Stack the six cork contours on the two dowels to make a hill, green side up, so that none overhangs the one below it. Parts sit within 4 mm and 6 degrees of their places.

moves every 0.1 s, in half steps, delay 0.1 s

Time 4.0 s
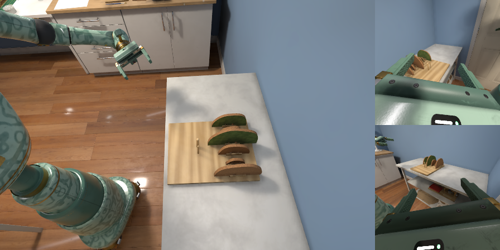C559 R380650201579517559561476425110e284612210 L443640400552507415417526451110e358603415

hold
B502501502
B506505506
B511510511
B517515516
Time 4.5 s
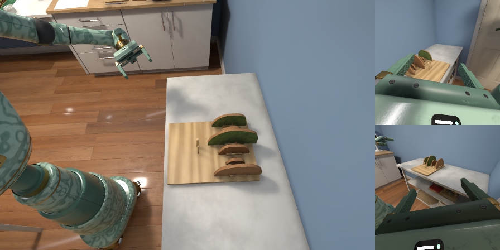C559 R382650202578517560562476426110e286612210 L443639402553507415417527450110e358603416

B522520521
B526524526
B530528530
B533531532
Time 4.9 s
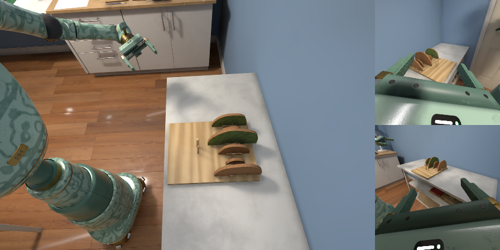C559 R402650212574517565567476430110e303612213 L448640416559507419421526445110e362603423

B535532534
B536533536
B536534536
B535534535
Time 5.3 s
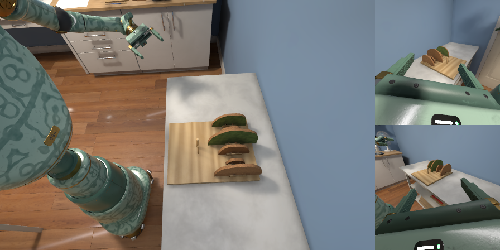C559 R429650230567517573574476438110e330612220 L454640437567507426427526437110e368603434

B534532534
B532529531
B528526527
B524522524
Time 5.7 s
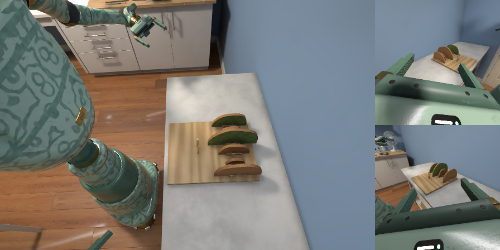C559 R453650249559517579580476445110e357612229 L458640458574507433434526430110e372603446

B519517519
B514513514
B509508508
hold
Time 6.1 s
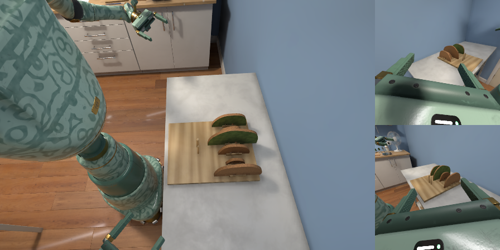C559 R465650260555517582583476450110e371612236 L459640468577507437437526427110e373603454

hold
hold
hold
hold
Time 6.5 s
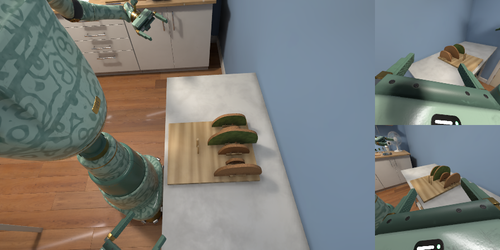C559 R465650260555517582583476450110e373612237 L459640468577507437438527427110e374603454

hold
hold
hold
L500498500
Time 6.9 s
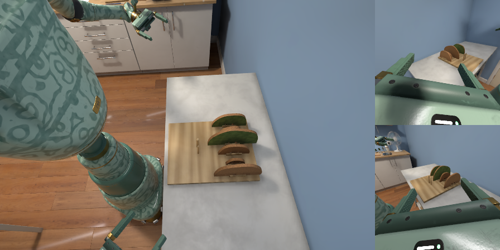C559 R465650260555517582583476450110e373612237 L459640469577507437438526427110e374603454

R500498500
Re496506498 Le494506500
hold
Re494512498 Le490512501
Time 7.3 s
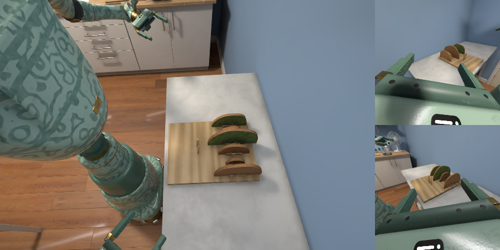C559 R465650260555517582583476450110e372613236 L459640469577507437438526426110e373604454

Re494514496 Le488514501
Re492516496 Le486516501
Re492516496 Le488516501
R500498500e492520496 L500498498e486518501
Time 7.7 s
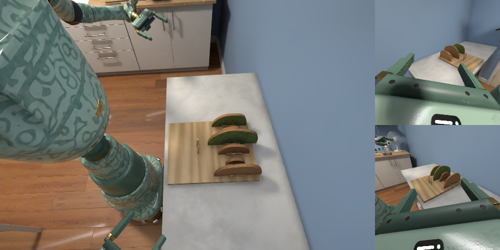C559 R465650260555517582583476450110e371616236 L459640469577507437438526426110e371607455

Re492522496 Le486520501
Re492524496 Le486522503
Re492526494 Le486524503
Re490526495 Le486526503
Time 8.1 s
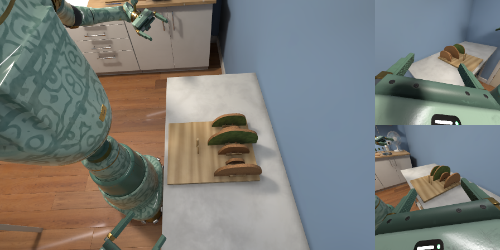C559 R465649260555517582583476450110e369620235 L459640468577507437438526426110e368611455

Re492528494 Le486528503
Re492530494 Le486528503
Re492530494 Le488530503
R498498500e494530494 Le490530501
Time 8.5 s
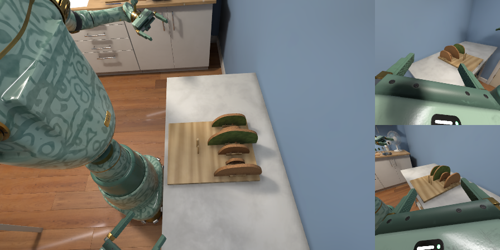C559 R465650260555517582583476450110e367626234 L459640469577507437438526426110e365617455

Re494530496 L498498498e490530501
Re496530496 Le490528503
Re496530494 Le492528502
Re498530494 Le494530502
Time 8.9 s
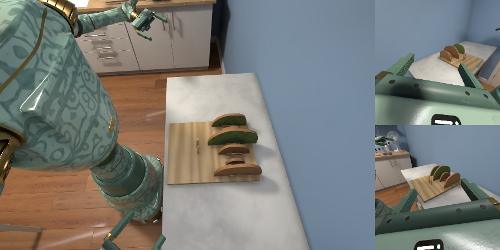C559 R465649260555517582583476450110e366633233 L459639469577507437438526426110e363623456

Re498530496 Le496530502
Re498530496 Le496528502
Re498530496 L500500500e496528504
Re500532496 Le498528502
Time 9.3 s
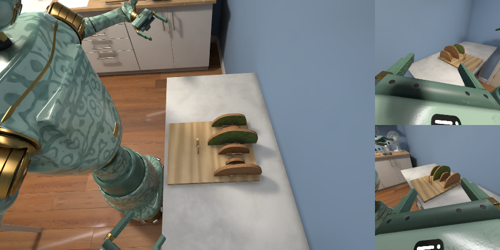C559 R465649260555517582583476450110e365639231 L459639469577507437438526426110e361629456

R500500500e500530496 Le498528502
Re500530496 L500500498e498528502
Re502532496 Le500530502
Re502532496 Le502530502
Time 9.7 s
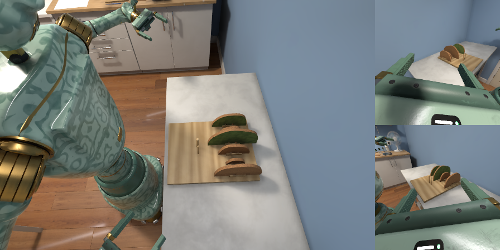C559 R465649260555517582583476449110e365646230 L459640469577507437438526426110e361635457

R498500500e502532496 Le502528504
Re504534496 Le502530504
Re506536496 L500500498e504532502
Re506532496 Le504528502
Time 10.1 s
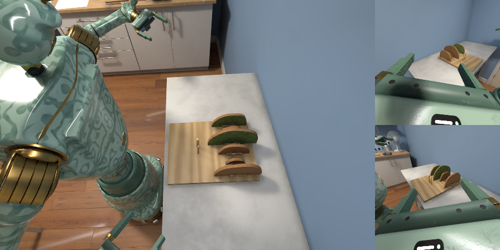C559 R465650260555517582583476450110e366653229 L459640469577507437438526426110e360642457

Re506526498 Le504524502
Re506522498 L500502500e504520502
Re506520498 L500502500e504516502
R500502500e504518498 Le504514502
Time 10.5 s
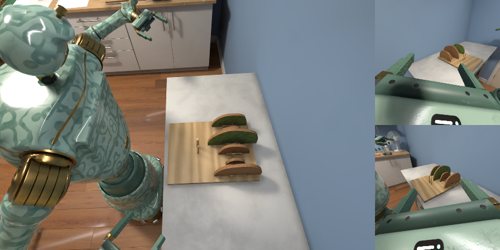C559 R465649260555517582583476450110e367658229 L459640469577507437438526426110e361647457

Re504514500
Re504512500 L500500500500500500500e504510502
L500502500e504508502
Le502508500
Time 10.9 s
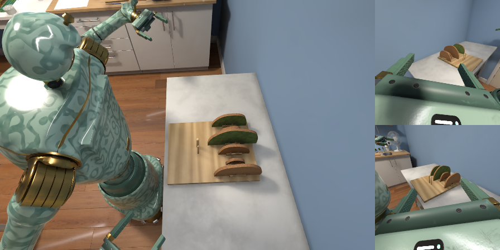C559 R465650260555517582583476449110e368662228 L459640469577507437438526426110e361650458

hold
hold
hold
R505494510512496495485 L512504493498498500485
R507488522524492491470 L523510487498496500470
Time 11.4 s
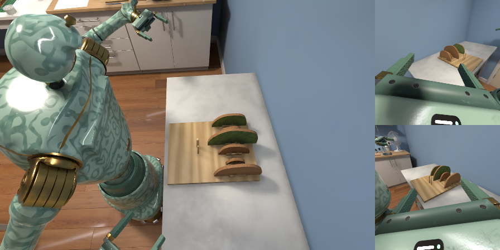C559 R465650260555517582583476450110e368662228 L459640469577507437438527426110e362650458

R509484526527490489500 L527512483498494500500
R509480524529488488486 L527512485496494500485
R509478522532490490500 L531514482494494500500
R511478521534490490485 L535516480494492500486
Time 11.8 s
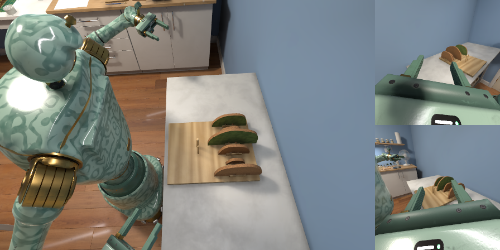C559 R467646265549496587585479451066e373669231 L464642465580505440441525424065e363653457

R511476519536492490500 L535516478494490498500
R511474517536492492485 L535516478494488498485
R513472515536494494500 L535516480492488498500
R515472511536496496500 L537518480492490498500
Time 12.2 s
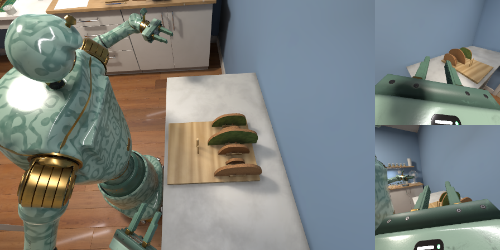C559 R470641269542470586587486452036e379678237 L472646461584502445446521419036e365658455

R517472511538496498500 L537518478492490498500
R519472511536496500500 L535518478490488499500
R522472509536498504500 L533518478490486499500
R524474509536500508500 L533518478490486499500
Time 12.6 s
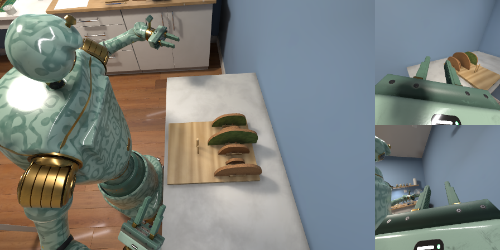C559 R473635272539447575588498453036e385686245 L481650456588497452453516413036e367663453

R528474509535502510500 L531518480490486499500
R533476510533502514500 L529520480490486499500
R539478514531504518500 L527518481490486499500
R543482518529504523500 L525518481490486499500
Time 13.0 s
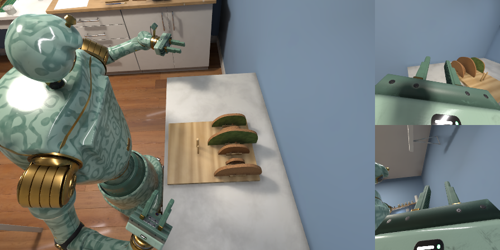C559 R479630274543434561588515454036e389691255 L487653452592494460461511408036e369668450

R547488524523504527500 L523518481492486498500
R549492528518506531500 L521518481492486500500
R554498535512506535500e512490457 L521518479492486500500
R554504543506504538500 L519520479494484500500
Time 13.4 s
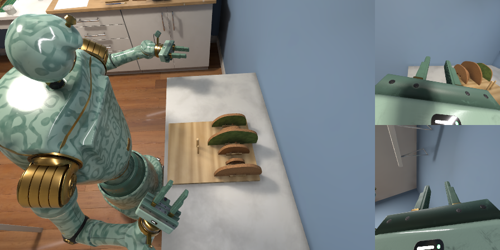C559 R490626279559433545580542457036e392692258 L493658447595490472472504404036e371672447

R553510549498504538500 L519520475496484502500
R549512552492504536500 L517520473496484504500
R543518556488502535500 L514520467498486506500
R541522558484502535500 L514520461503488510500
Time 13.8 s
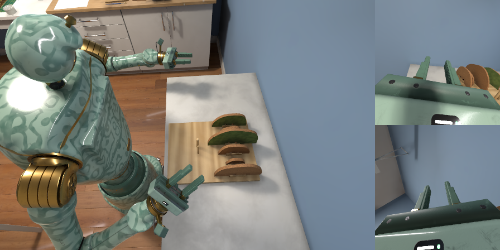C559 R502627290576451543565562456036e402685237 L498662442598491484484500401036e371672448

R541528558480502533500 L514520461505492512500
R539532558476502533500 L512520461507496514500
R533534558474500531500 L512518461509500514500
R529534557471498529500 L510516461509504516500
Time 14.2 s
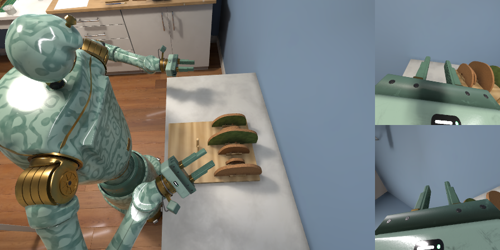C559 R511633303585476546548569447036e426668220 L501667434600499490490502400036e379657464

R529536557471498527500 L508514466507506516500
R527536559469498528500 L506512468505506516500
R523536559469498526500 L506512470505508516500
R521536557469496524500 L507512474505508514500
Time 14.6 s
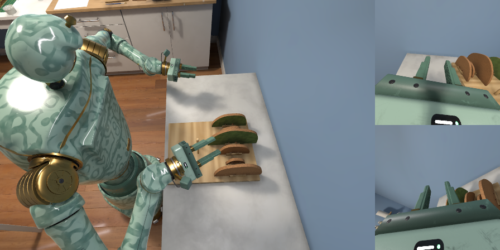C559 R517641315587504549535566433036e445662225 L503670426599511487487506401036e389647471

R519536557469496524500 L505512474503508514500
R519536555469498524500 L505510476503508516500
R517538553469498524500 L503510478503510516500
R515538551469498522500e556492573 L503510480503510516500
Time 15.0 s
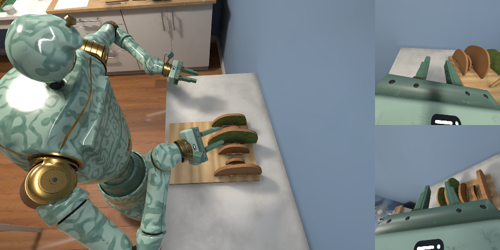C559 R521649328583529547526554420036e461660237 L504673420596522482480507402036e398641474

R515538549469500522500 L501510480503508514500
R514538547469500522500 L501510480501508514500
R514536545469502522500 L501510482501508516500
R512536541471502522500 L499510484501508516500
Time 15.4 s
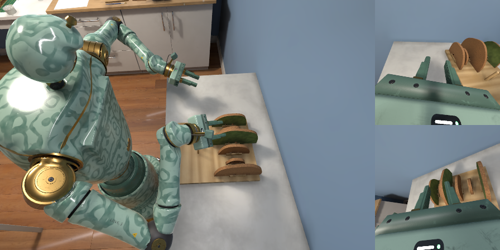C559 R525658339576553537519537409036e472658253 L505675416592532477474506404036e403637476

R512536537471504522500 L499510486501506514500
R512536533469504522500 L499510488501506514500
R511532527471506522500 L497508488501506512500
R509528522475508519500 L497508490501506512500
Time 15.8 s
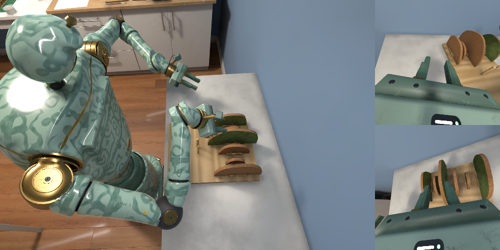C559 R528666347567571521513517402036e479653270 L505677413586542473469503405036e406636476

R507522514479508517500 L497508490501504512500
R504516508481508515500 L498504492501504510500
R502508502488506509500 L498502494
hold
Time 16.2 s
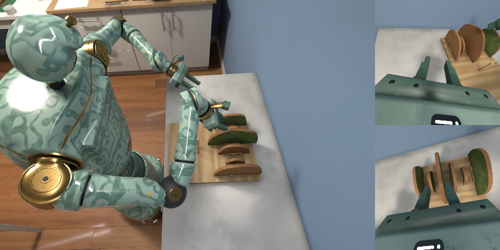C559 R530671351558582504506501400036e481649282 L505679411582549470465500406036e408636476

R498498498
hold
hold
hold
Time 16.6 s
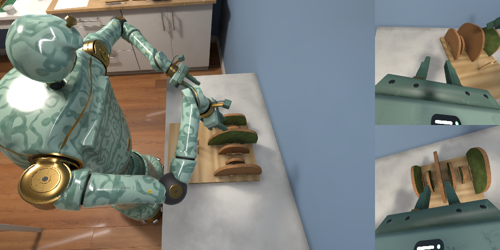C559 R530671351557582502505500400036e481648283 L505679411581550470465500406036e409636476

R510520493
R519540489
R524546491
R522538497
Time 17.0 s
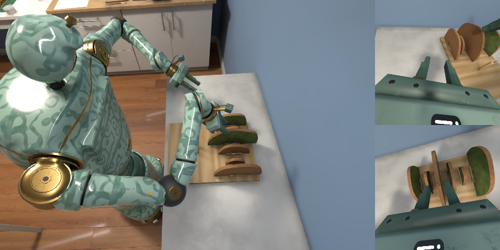C559 R533677349557582502504500400036e481650282 L505679411581550470465500406036e409636476

R520530499500502500500
R516524501
R508514500
hold
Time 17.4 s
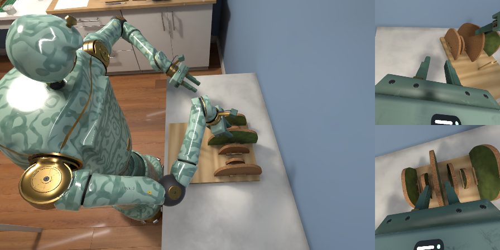C559 R537684349556583501503499400036e480652282 L505679411581550470465500406036e409636476

hold
R500498500502500500464
hold
hold
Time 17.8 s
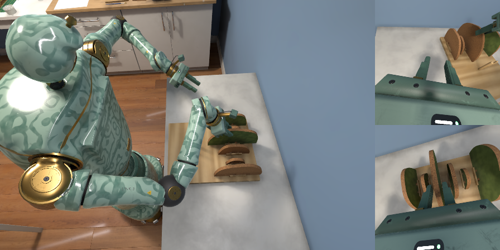C559 R537684349556583502503500400012e480652282 L505679411581550470465500406036e409636476

hold
R498496500
R498480500
R498462500500498498500
R498460502499492488500
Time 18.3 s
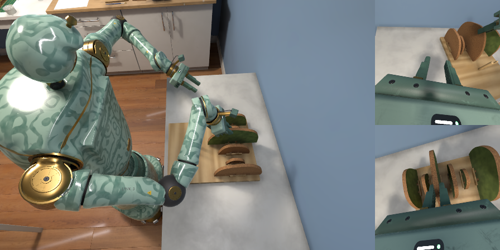C559 R537681349557582502504500400011e480651282 L505679411581550470465500406036e409636476

R500468502501486478500
R496470502503480472500
R492470500503478472500
R484472499503476472500
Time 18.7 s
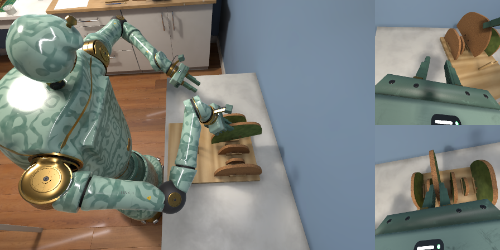C559 R536674350569572511516500401011e481651277 L505679411581550469465500406036e409636476

R478476499501476472500
R470482498499474472500
R464484496497474472500
R460488494497472474500
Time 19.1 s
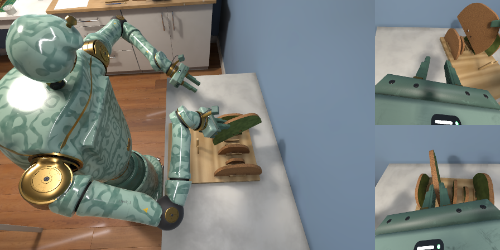C559 R531669349579556525533495406011e479652267 L505679411581550469465500406036e409636476

R456492494495472476500
R452496492493472476500
R449498491491472476500
R447502491487472477500
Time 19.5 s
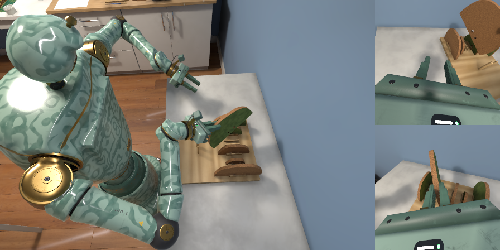C559 R521668348581543540551483415011e476652256 L505679411581550469465500406036e409636476

R447504489485474477500
R447506489485474477500
R449508489483474479500
R449510487479476479500
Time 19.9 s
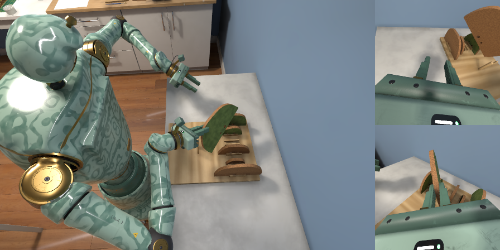C559 R509669345579534552562464430011e472652246 L505679411581550469465500406036e409636476

R451512486479480477500
R453512488479482477500
R455512488477482477500
R457514486475484475500
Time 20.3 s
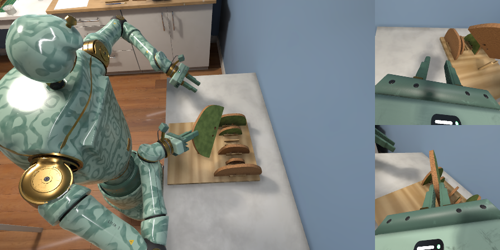C559 R499671343575530559563443447011e469650239 L505679411581550470465500406036e409636476

R459514486475486475500
R461514486475488473500
R465516488477490473500
R467516488476492471500
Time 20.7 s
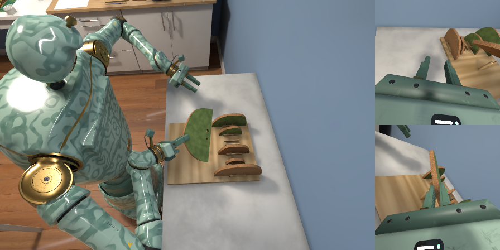C559 R490674339575526561555423467011e467650236 L505679411581550470465500406036e409636476

R469516488476494471500
R471518489478496471500
R474518491480496469500
R478520491480498467500
